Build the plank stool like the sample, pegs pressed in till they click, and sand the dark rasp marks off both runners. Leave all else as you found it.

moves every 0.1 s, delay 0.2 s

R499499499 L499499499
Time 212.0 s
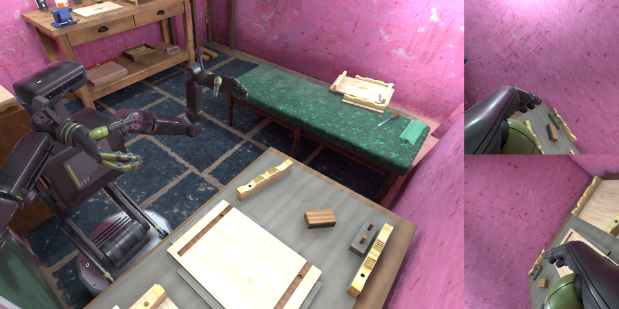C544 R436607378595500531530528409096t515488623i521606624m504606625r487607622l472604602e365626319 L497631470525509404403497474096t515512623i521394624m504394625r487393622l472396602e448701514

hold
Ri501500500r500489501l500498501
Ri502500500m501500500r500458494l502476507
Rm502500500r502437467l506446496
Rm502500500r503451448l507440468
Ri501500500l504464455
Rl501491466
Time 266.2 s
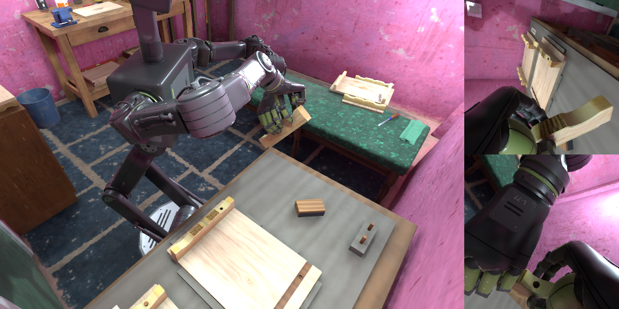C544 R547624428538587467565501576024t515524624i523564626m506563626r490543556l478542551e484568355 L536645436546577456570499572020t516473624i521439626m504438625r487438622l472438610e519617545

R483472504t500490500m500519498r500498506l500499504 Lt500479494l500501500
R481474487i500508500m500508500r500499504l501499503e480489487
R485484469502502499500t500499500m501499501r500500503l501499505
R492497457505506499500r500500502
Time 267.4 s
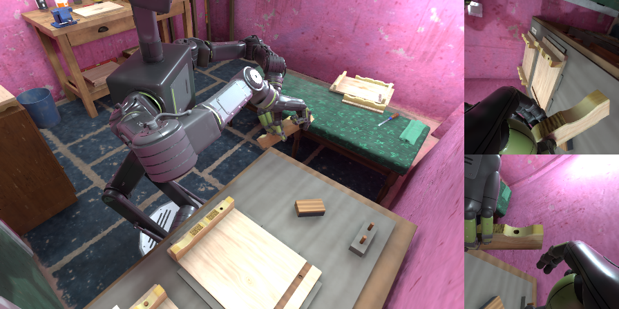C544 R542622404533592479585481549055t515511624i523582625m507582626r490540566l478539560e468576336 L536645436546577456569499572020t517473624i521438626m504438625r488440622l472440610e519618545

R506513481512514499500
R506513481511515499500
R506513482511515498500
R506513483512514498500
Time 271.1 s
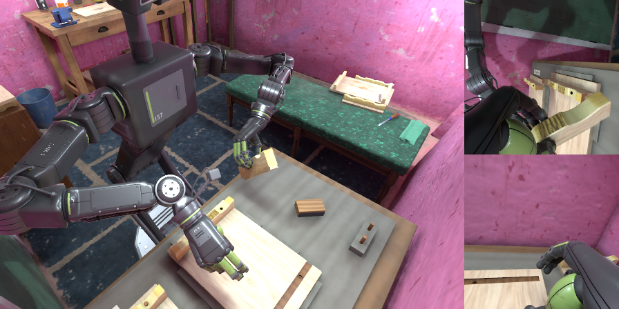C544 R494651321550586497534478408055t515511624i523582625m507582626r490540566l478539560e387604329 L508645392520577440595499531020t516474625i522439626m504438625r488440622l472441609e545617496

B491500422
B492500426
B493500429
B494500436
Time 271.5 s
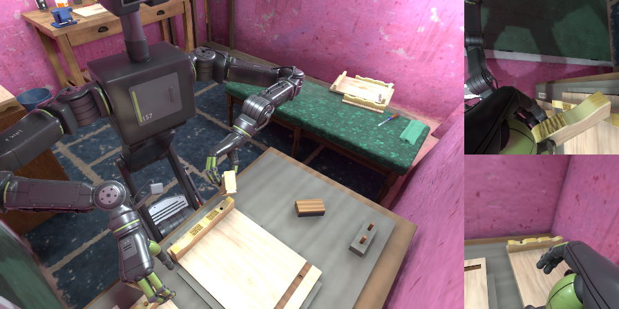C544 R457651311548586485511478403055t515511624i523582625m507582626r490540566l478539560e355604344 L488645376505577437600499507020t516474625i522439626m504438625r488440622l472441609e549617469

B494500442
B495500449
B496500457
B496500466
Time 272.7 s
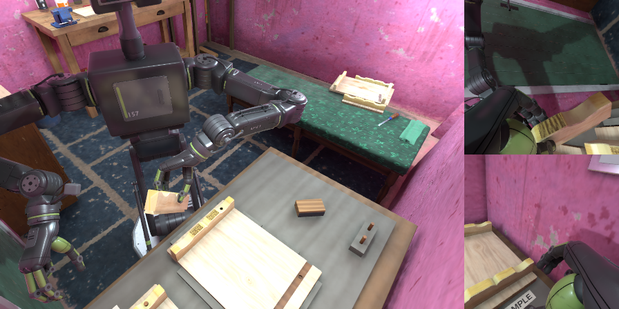C544 R407651311541586471480478405055t515511624i523582625m507582626r490540566l478539560e320604375 L456645363485577438597499476020t515474625i522439626m504438626r488439622l473440610e543617433

hold
hold
L512501501502493503500t497479493r500504498l500502499
L524503500503486507500
L530504500503483508500
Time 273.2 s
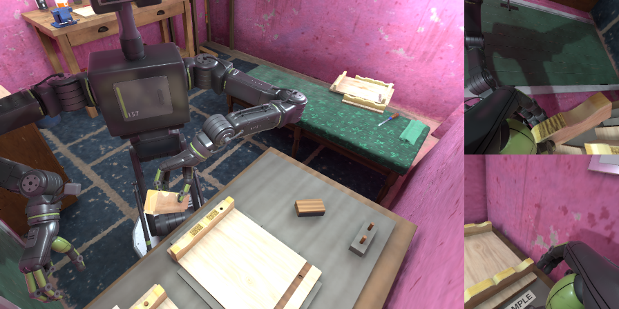C544 R407651311541586471480478405055t515511624i523582625m507582626r490540566l478539560e320604375 L458645363487578439598501480020t515474625i522439626m504438626r488439622l473440610e544617434

L530503500504483508500
L529503500504483508500
L528503500503483508500
L528503500503483508500
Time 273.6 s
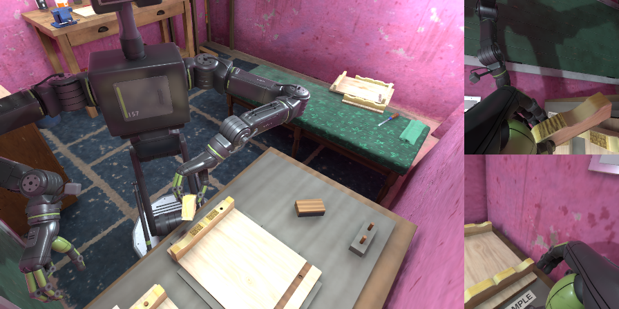C544 R407651311541586471480478405055t515511624i523582625m507582626r490540566l478539560e320604375 L471648363492580441599513505020t515474624i522439626m504438626r488439621l473440609e549619446

L528503500504482508500
L529503499504482508500
L529503499504483508500t498479493i498511496l500501500
L529503499504483508500
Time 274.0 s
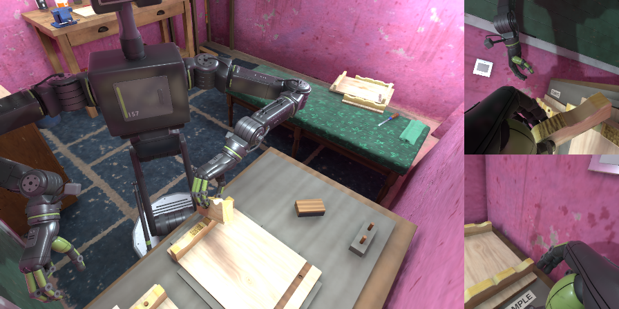C544 R407651311541586471480478405055t515511624i523582625m507582626r490540566l478539560e320604375 L483650362497583445592524532020t515474624i522439626m504438626r488439621l473440609e551619456

L529503500504483508500
L528503500504483507500
L529503499503483507500
L528503499503483508500
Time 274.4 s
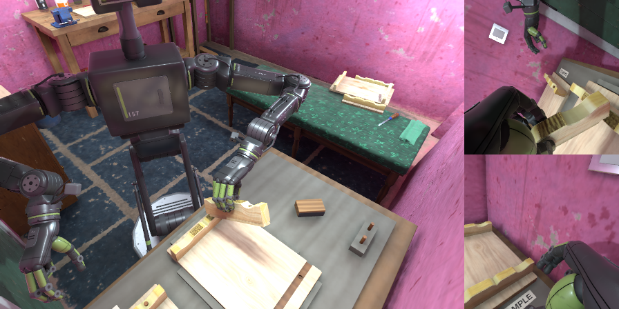C544 R407651311541586471480478405055t515511624i523582625m507582626r490540566l478539560e320604375 L495652361500586449579531552020t515473624i520438626m504438626r488439621l472440610e552618462

L529503499504482508500
L529502499504482508500
L528503500504483508500
L529503500504483507500
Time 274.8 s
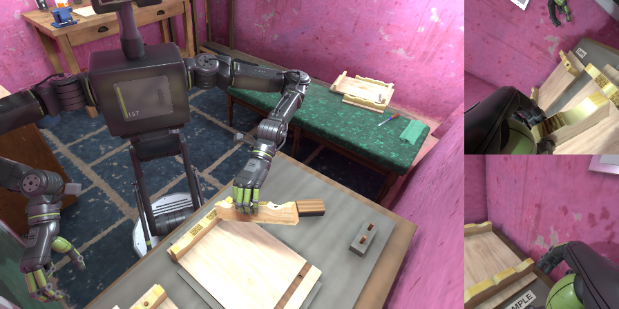C544 R407651311541586471480478405055t515511624i523582625m507582626r490540566l478539560e320604375 L507654360502589455559535573020t515473624i520438626m504438626r488439621l472440610e553618467

L529503499504483507500e501495506
L529503499504483508500e500497503
L529502499503482508500e500499503
L528503500504482508500
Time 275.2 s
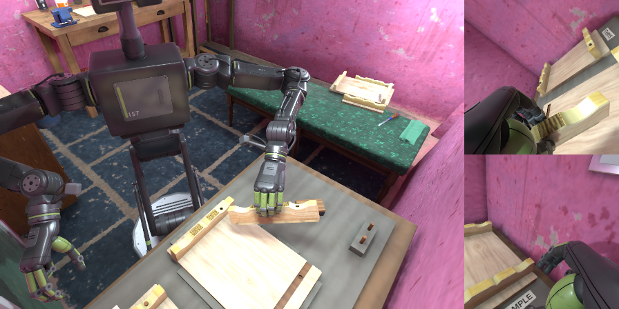C544 R407651311541586471480478405055t515511624i523582625m507582626r490540566l478539560e320604375 L521656360502593462531535588020t515473624i520438626m504438626r488439621l472440610e553617471

L528503500504483508500
L529502499504483508500
L529502499504483507500t499479494m500503499l500502499
L528502499504483507500
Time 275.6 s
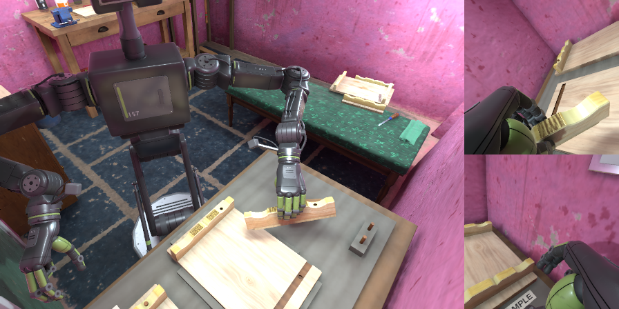C544 R407651311541587471480478405055t515511624i523582625m507582626r490540566l478539560e320604375 L532658359499595468507532594020t515473624i520438626m504438626r488439621l472440610e553617472

L528503499504483508500
L529503500504483508500
L529503500504483508500
L529503500504483507500
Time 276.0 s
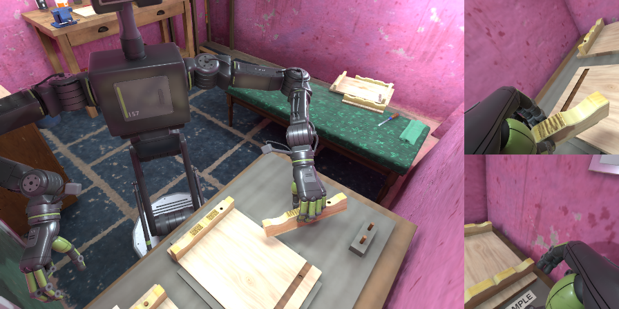C544 R407651311541587471480478405055t515511624i523582625m507582626r490540566l478539560e320604375 L547661358495596474476524594020t515473624i520439626m504438626r488440621l472441609e553617470

L528503499504483507500
L528502499504483508500
L529503499504483508500
L529506500504483507500
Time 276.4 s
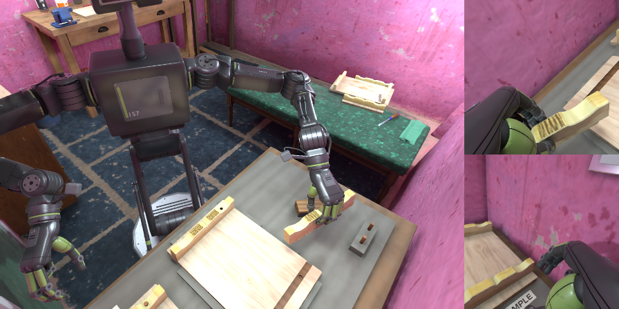C544 R407651311541587471480478405055t515511624i523582625m507582626r490540566l478539560e320604375 L558663358490597478453515587020t515473624i520439626m504438626r488440621l472441609e553618468

L527510500503483507500
L520515500502487505500
L511520500502493503500
L504521500501497501500
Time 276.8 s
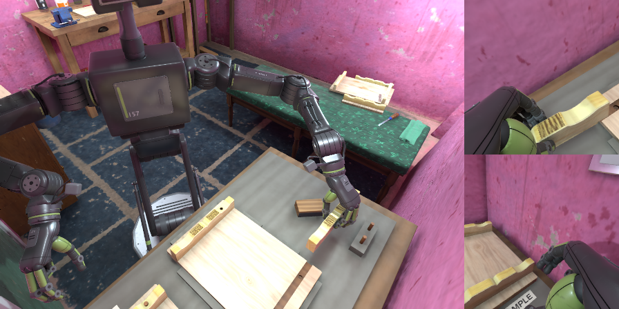C544 R407651311541587471480478405055t515511624i523582625m507582626r490540566l478539560e320604375 L570667357484597480432504573020t515473624i520439626m504438626r488440621l472441609e552620463

L501519501
L499511501t500479493r501503499l499500500
hold
hold
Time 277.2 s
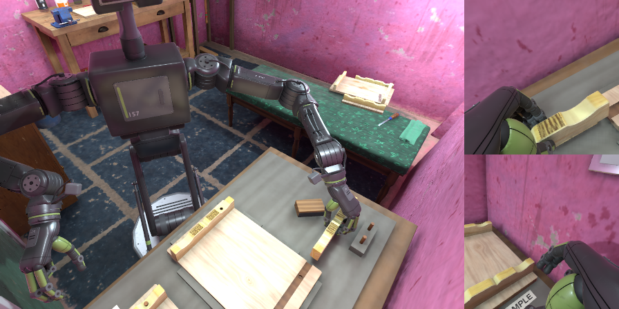C544 R407651311541587471480478405055t515511624i523582625m507582626r490540566l478539560e320604375 L572676357483597481429502570020t515473624i520439626m504438626r488440621l472440609e551623460

Li501512497r500503499l501501500
hold
hold
hold
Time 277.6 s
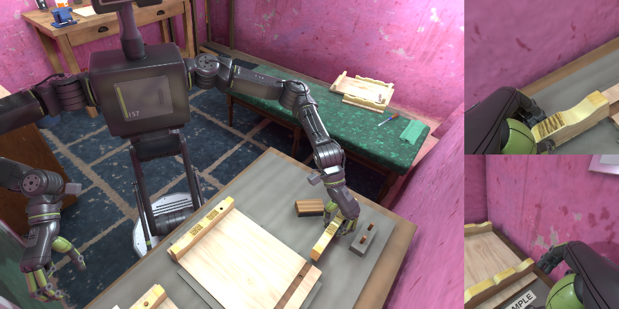C544 R407651311541587471480478405055t515511624i523582625m507582626r490540566l478539560e320604375 L572676357483597481429502570020t515473624i521438626m504438626r488439621l471440609e551623460

L499497501
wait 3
L498502499500500498500e500498497
L496507498499499497500
L494506496
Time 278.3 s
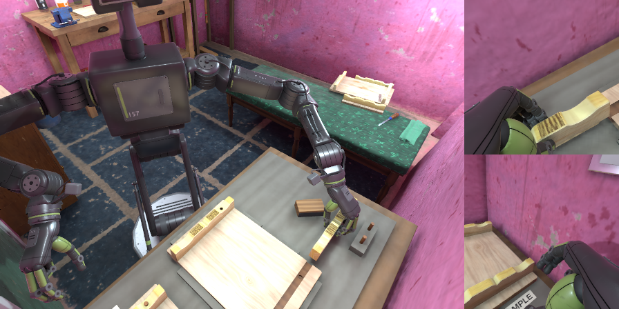C544 R407651311541587471480478405055t515511624i523582625m507582626r490540566l478539560e320604375 L572676357484597481429502570020t515473624i522438626m504438626r488439621l472440609e552623460

L493503495
L494502495
L495503496
L495501496
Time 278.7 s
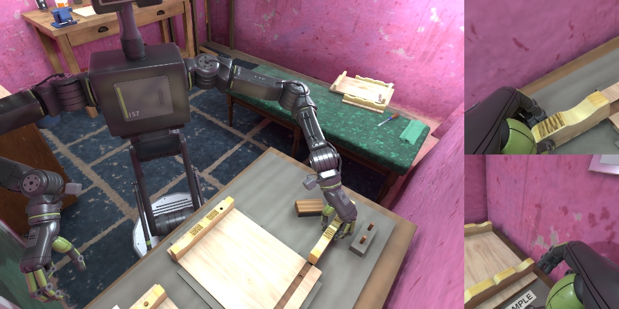C544 R407651311541587471480478405055t515511624i523582625m507582626r490540566l478539560e320604375 L570679355486597480429504570020t515473624i522438626m504438626r488439621l472440609e551624458

L494499495t499480494i499512496m500504498l502502500
L493498494
L492497493
L494497495
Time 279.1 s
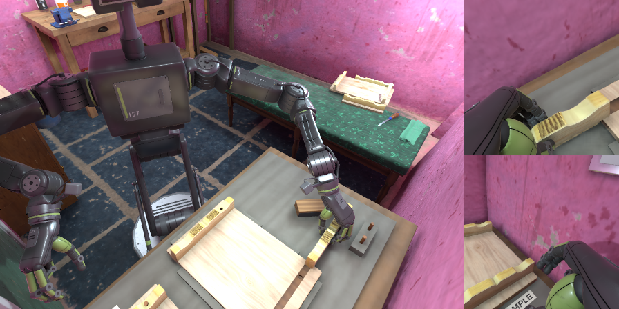C544 R407651311541587471480478405055t515511624i523582625m507582626r490540566l478539560e320604375 L568680352486597480429504570020t515473624i521438626m504438626r488439621l472440610e550625456

hold
hold
hold
L492498493
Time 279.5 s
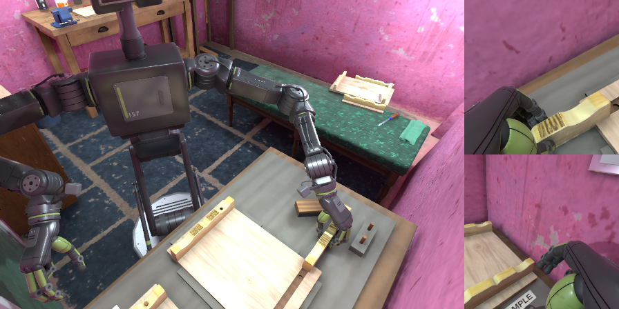C544 R407651311541587471480478405055t515511624i523582625m507582626r490540566l478539560e320604375 L566680351486597480429504570020t515473624i521439626m504438625r488439621l473440610e550625455

L483498484
L476497475t500479494l500502499
L474498472501500499500
L471498468
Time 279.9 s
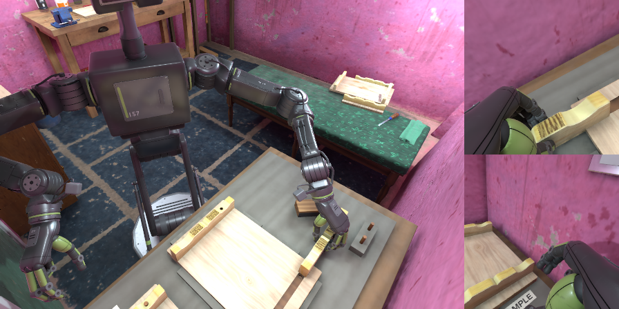C544 R407651311541587471480478405055t515511624i523582625m507582626r490540566l478539560e320604375 L562680346486597480429504570020t515473624i521439626m504438625r488439621l473440610e549626452

L469499467
L468499467
L468499467t501479494l500501500e480501464
L468499467e478499463
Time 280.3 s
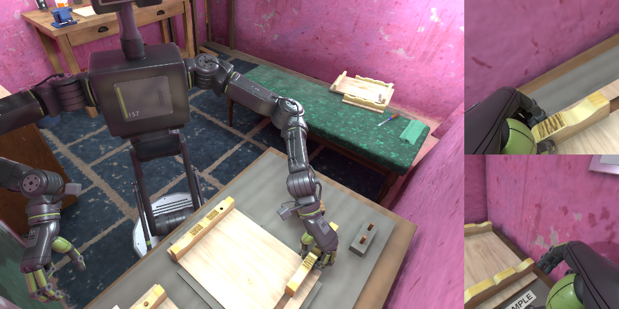C544 R407651311541587471480478405055t515511624i523582625m507582626r490540566l478539560e320604375 L548680330486597480429504570020t515474624i521439626m504438625r488439621l472440609e542629435

L469500467
L471500470
L475500475
L482500482
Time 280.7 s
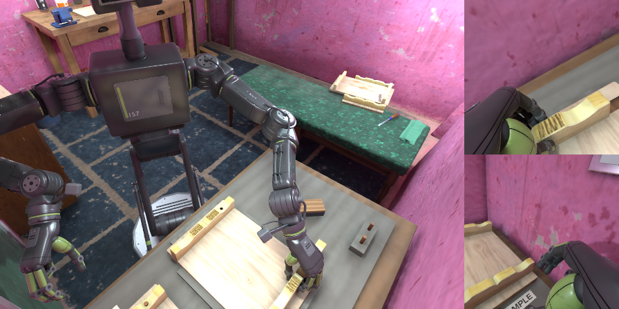C544 R407651311541587471480478405055t515511624i523582625m507582626r490540566l478539560e320604375 L535680316487597480429505570020t515473624i521439626m504438625r488439621l472440609e532629421

L487500488
L491500492
L493500494
hold
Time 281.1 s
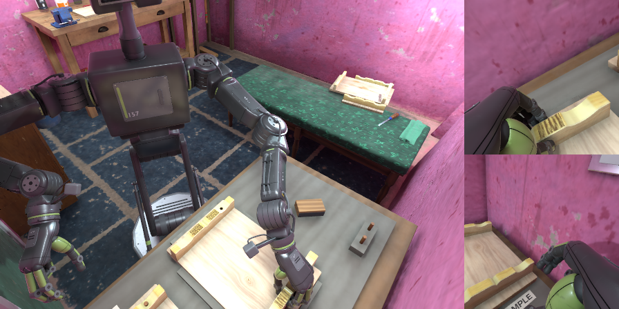C544 R407651311541586471480478405055t515511624i523582625m507582626r490540566l478539560e320604375 L530680310487597480429505570020t515473624i521439626m504438625r488439621l472440609e526629415

L498500500
hold
L499500501500500501500
hold
hold
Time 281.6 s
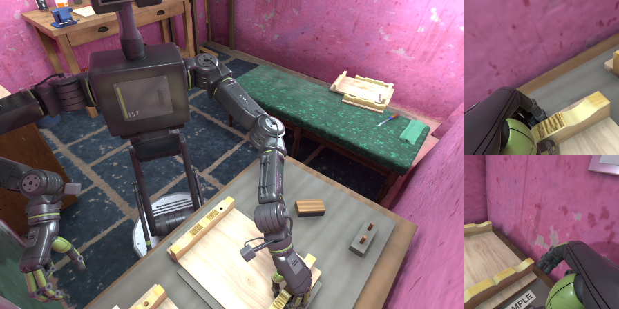C544 R407651311541586471480478405055t515511624i523582625m507582626r490540566l478539560e320604375 L528680309487597480429505570020t515473624i521439626m504438625r488439621l472440609e524629413

L499501501t501484496i499509497m500502499r500502499
Lt500495499i500503499m500501500r500501500l500501500
Lt500501500i500499500m500499500r500499500l500499500
L500500501t500503500i500497500m500497500r500497500l500497500
Lt500505500i500495500m500495500r500495500l500496500
L500498502t501515500i500480499m500484500r500485500l500481500
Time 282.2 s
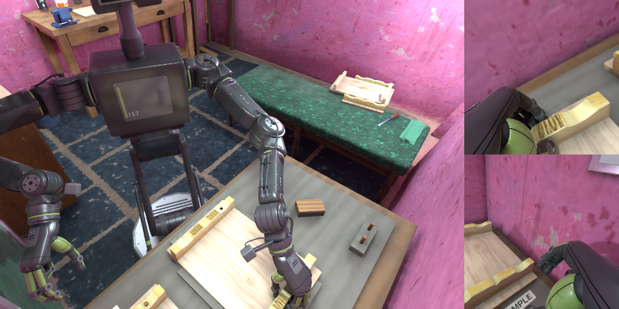C544 R407651311541586471480478405055t515511624i523582625m507582626r490540566l478539560e320604375 L528680309486597480429504570024t514476625i521437626m504437625r488438621l472439609e524629413

Lt501513500m500483500
L501495503t500508500i500488499r500487500l500486499
L501484502t500501500i500497500r500492500l501493499
L501473502
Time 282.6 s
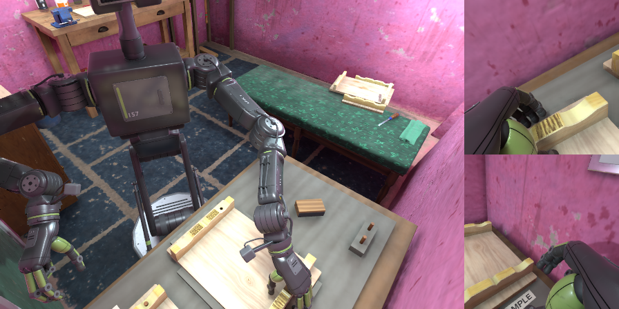C544 R407651311541586471480478405055t515511624i523582625m507582626r490540566l478539560e320604375 L528680309486597480429504570054t515488625i521419626m504421626r488424621l472421610e524629413

L504470504
L507473507i500501500l500499500e508486503
L513477511
L516480513
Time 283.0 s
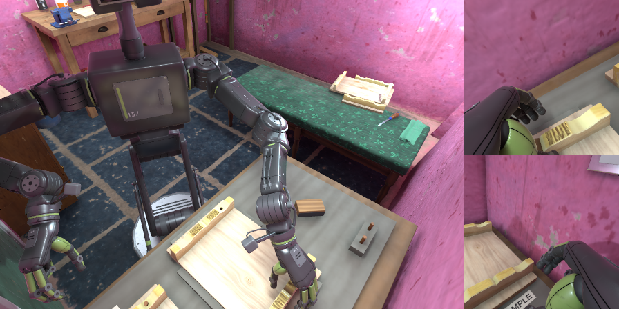C544 R407651311541586471480478405055t515511624i523582625m507582626r490540566l478539560e320604375 L529670309486597480429504570056t515488625i521418626m504418625r488418621l473416609e526626414

L516485513
L512488510
L506493506
hold
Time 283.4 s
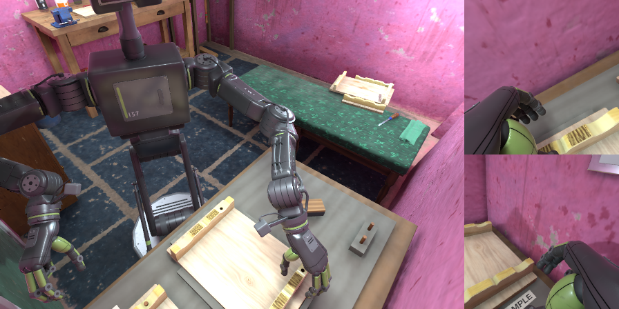C544 R407651311541586471480478405055t515511624i523582625m507582626r490540566l478539560e320604375 L536663314486597480429504570055t515488625i521418626m504418625r488418621l473415609e532622418

hold
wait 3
L501500502
hold
hold
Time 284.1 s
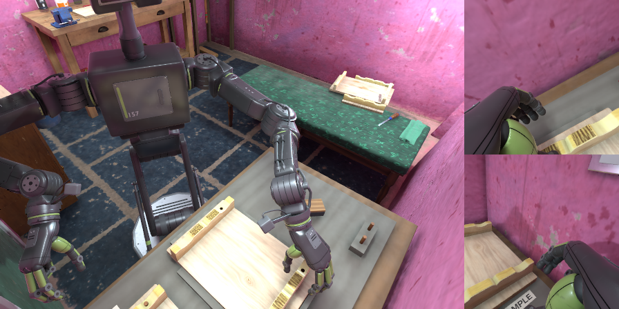C544 R407651311541586471480478405055t515511624i523582625m507582626r490540566l478539560e320604375 L537662315486597480429504570055t515488625i521418626m504418625r488418621l473415609e533621419

hold
Lt500501500i500499500
Lt500506500i501493501m500496500r500506499l500502500
Lt500514501i502485501m501488501r501526488l502517499
Lt500520499i502480499m502481500r501538469l506539484
Lt500517497i502487498m502481499r502532455l506541463
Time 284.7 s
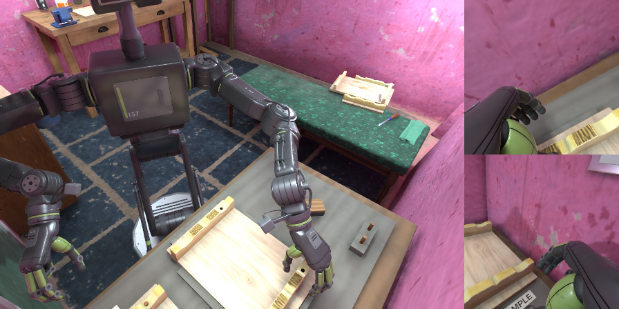C544 R407651311541586471480478405055t515511624i523582625m507582626r490540566l478539560e320604375 L537662315486597480429504570063t515492625i522413626m504416626r488422620l473418609e533621419

Li501492498r501515462l502523456
Lt500504499r501503479l501505471
Ll500500490
Lr500499497l501500498
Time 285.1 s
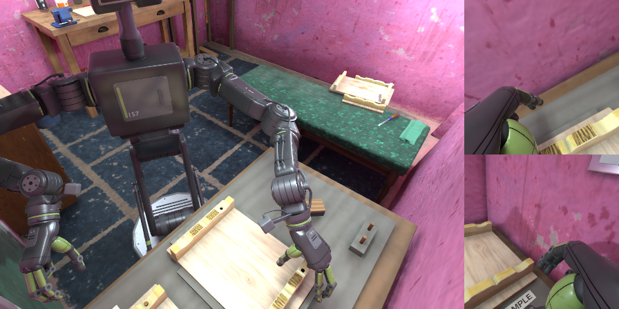C544 R407651311541586471480478405055t515511624i523582625m507582626r490540566l478539560e320604375 L537662315486597480429504570096t515512623i524397625m506395625r490460572l478462567e533621419

Lt500497501i500501501m500502501r500499498l500500497
L507500506500501499500t500488501i500512501m500513500
L519501514502502498500i500513501r500500499
L533502522503503498500t500488500i500512500m500511500
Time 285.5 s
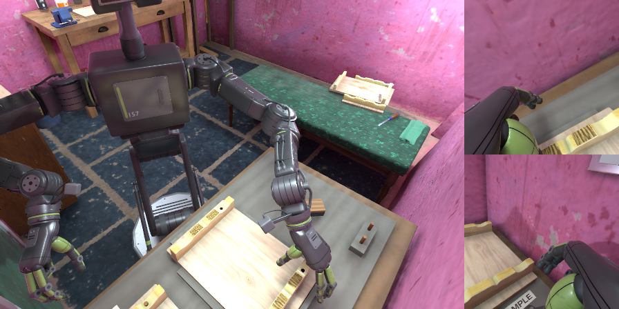C544 R407651311541586471480478405055t515511624i523582625m507582626r490540566l478539560e320604375 L538662315487597480429504570094t515508624i524399625m506399626r490459566l478461560e533621420

L541502527503503498500t500489500i500511500m500512500
L545503530504504497500t500487500i500511500m500512500e515496521
L544504531504504496500t500487500i500511500m500512500
L545503531504504496500t500495500i500502500m500502500
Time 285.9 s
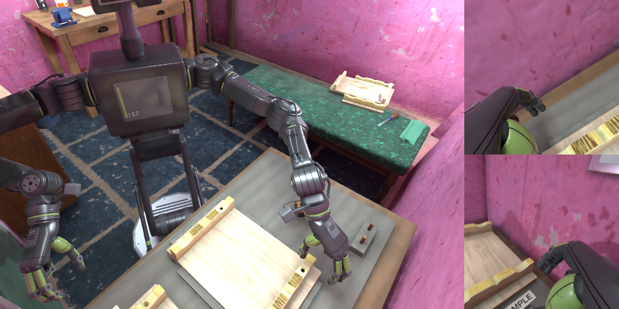C544 R407651311541586471480478405055t515511624i523582625m507582626r490540566l478539560e320604375 L552663324489598485432504573065t515494624i524414626m506414625r490460566l478461560e538621426

L545504530505504497500t501481497i499509499m500509498r500500498l501499498
L545503529504505497500t500497500i500504500m501504500r501500500l501500500
L544503529504505496500t500497500i500504500m500503500r500500501
L542503529504504496500t500505501i501499500r500500501
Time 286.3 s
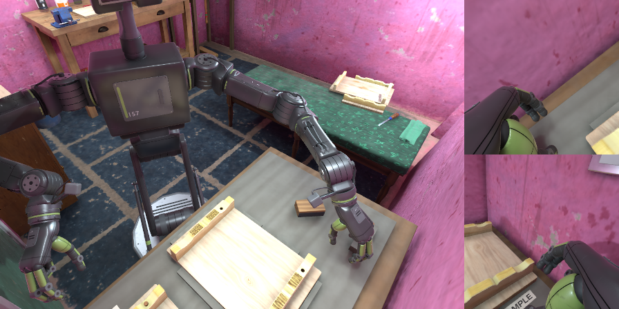C544 R407651311541586471480478405055t515511624i523582625m507582626r490540566l478539560e320604375 L572665337494600493437502578038t515477623i523424625m506424624r490460565l479461559e544620434

L537503526503503497500
L529502521503503497500
L521501515t500501500
L512499509501501499500
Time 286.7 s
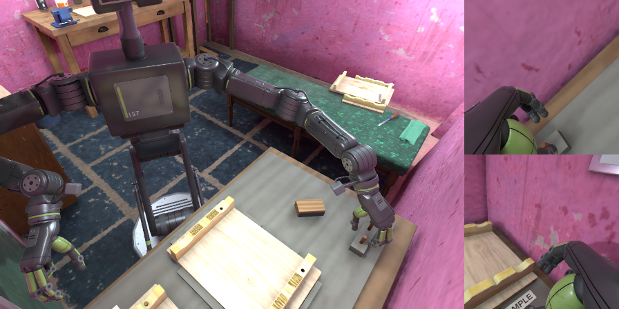C544 R407651311541587471480478405055t515511624i523582625m507582626r490540566l478539560e320604375 L590667348498600498441501581041t515481624i524425625m506425625r490460566l479461560e546620439

L504499504
hold
hold
hold
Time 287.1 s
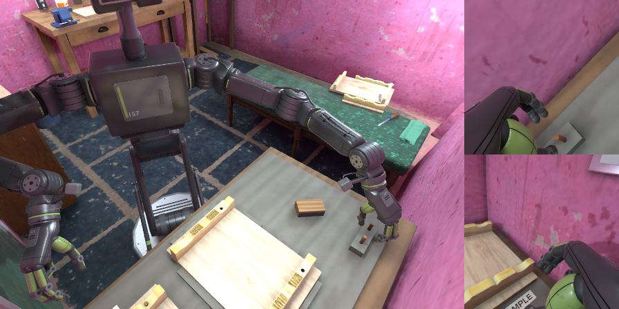C544 R407651311541587471480478405055t515511624i523582625m507582626r490540566l478539560e320604375 L595668351499600500443500582042t515481624i524424625m506425625r490460566l479461560e546619439

hold
L498498501
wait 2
L499500501t500499500i500501500
L500508502t500495500i500505500m500504500
L501517504e499504499
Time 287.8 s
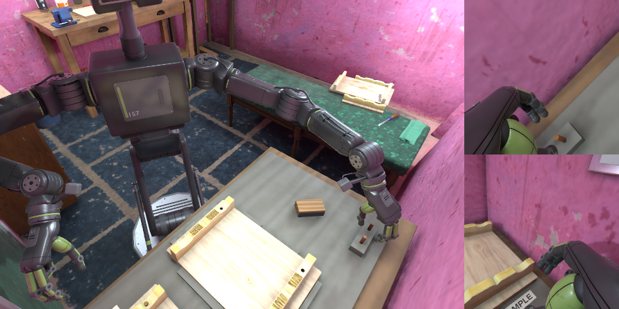C544 R407651311541587471480478405055t515511624i523582625m507582626r490540566l478539560e320604375 L595668351500600500443500582042t515481624i524424625m506425625r490460566l479461560e546620439

L501519503t500496500i500505500m500504500
L500516502500499499500t500496500i500504500m500504500
L498514501i500504500m501504500
L498513501t500496500i500504500m501504500
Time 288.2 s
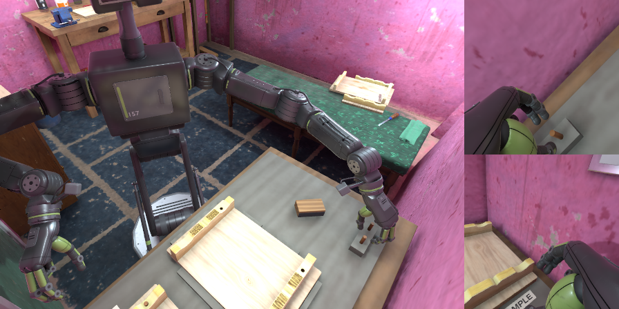C544 R407651311541586471480478405055t515511624i523582625m507582626r490540566l478539560e320604375 L596674352500600500443500582033t515477624i524430625m506429625r490460566l479461560e546621439

L499507501t500496500i500504500m500504500
Lt500496500i500504500m500504500
Lt500496500i500505500m500504500
Lt500496500i500505500m500504500
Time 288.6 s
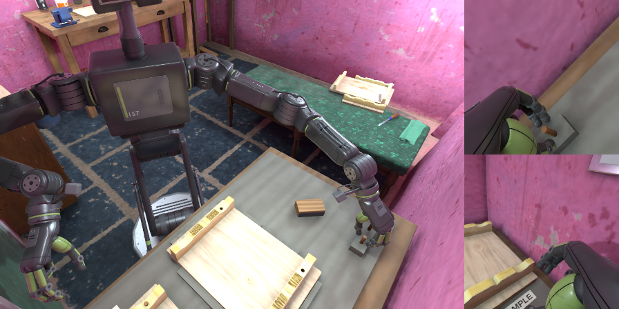C544 R407651311541587471480478405055t515511624i523582625m507582626r490540566l478539560e320604375 L595680352500600500442500582023t515472624i524435625m507434625r490460566l479461560e545623438

Lt500496500i500505500m500504500
Lt500496500i500505500m500504500
Lt499496500i500505500m500504500
Lt499496500i499505500m500504500
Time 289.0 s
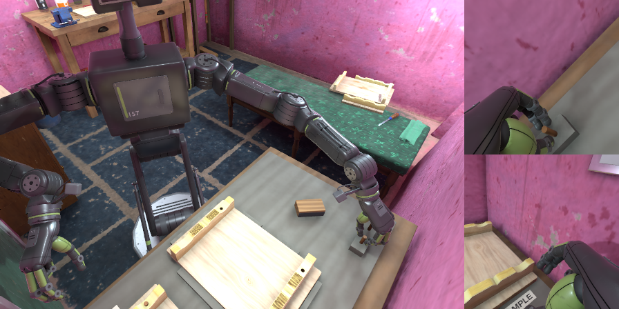C544 R407651311541587471480478405055t515511624i523582625m507582626r490540566l478539560e320604375 L595679352500600500442500582013t516467624i524441625m506439625r490460566l479461560e545623438

Lt499500500m500505500
L499499501t500501500i499500500
Lm500505500
Lt501496499i500503499m500500499
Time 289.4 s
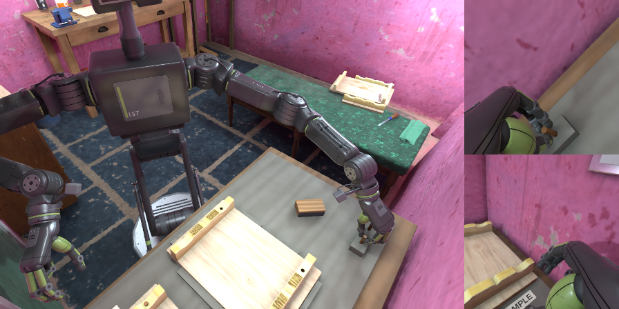C544 R407651311541587471480478405055t515511624i523582625m507582626r490540566l478539560e320604375 L595679352500600500442500582005t514465625i524445626m506445625r490460566l479461560e545623438

L499498501t501493498i500505498m500500499r500500498l500499498
L499492501i500504499r500500497l500500498
L498486501t501495499i499504499r500500497l500500497
L499483501r500500497l500500498
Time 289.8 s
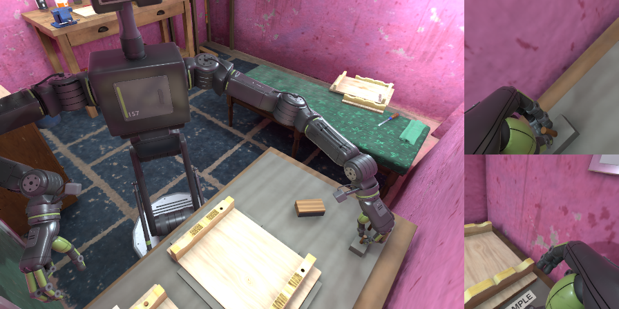C544 R407651311541587471480478405055t515511624i523582625m507582626r490540566l478539560e320604375 L596679352500600500442500582003t514464624i524445626m506447624r490460566l479461559e545623438

L497483500r500499498l500499498
L491484497500501500500t502496499r500499498
L482485493500502500500
L470486487500503500500
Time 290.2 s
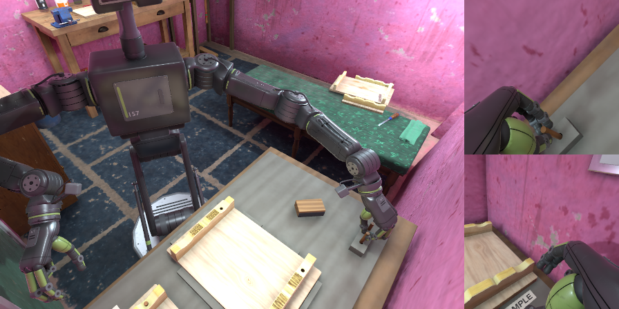C544 R407651311541587471480478405055t515511624i523582625m507582626r490540566l478539560e320604375 L595673351500600500442500582002t514463624i524445626m506447624r490459562l479460556e546621439

L460486482500503500500
L455486479500503500500
L453487478500504500500i499505498e496496489
L453487478500504500500t502495499l500500499e495494484
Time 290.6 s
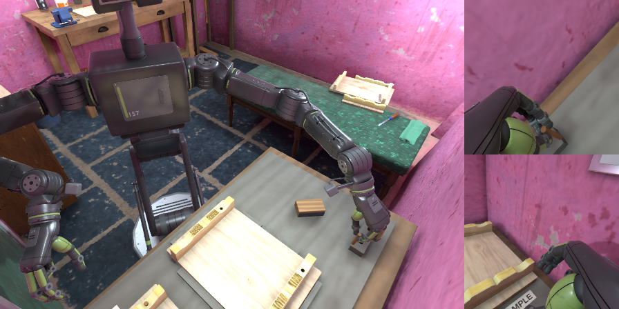C544 R407651311541587471480478405055t515511624i523582625m507582626r490540566l478539560e320604375 L581667345500600500446500584003t514463624i524445626m506447624r490459561l479460555e546620439

L453487478500504501500i498506498m500501500r500500499
L453487478500504501500t502494498r500499498l500499499
L455488478500504500500l500499499
L460492481500504500500t503494498
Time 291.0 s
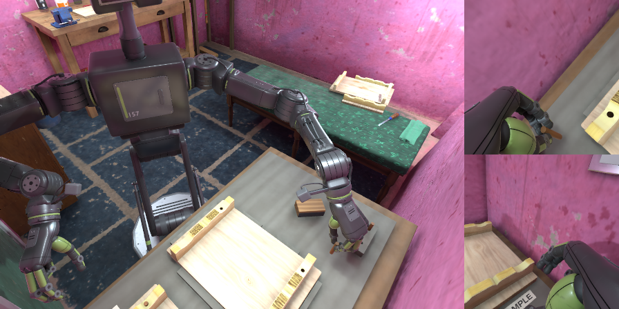C544 R407651311541587471480478405055t515511624i523582625m507582626r490540566l478539560e320604375 L564663337500600500450500587002t514463624i524446626m506447624r490459560l478460555e544618435

L468499485500503500500l501500499
L481508492r499500499
L493515498
L499512501i499507498l500500499
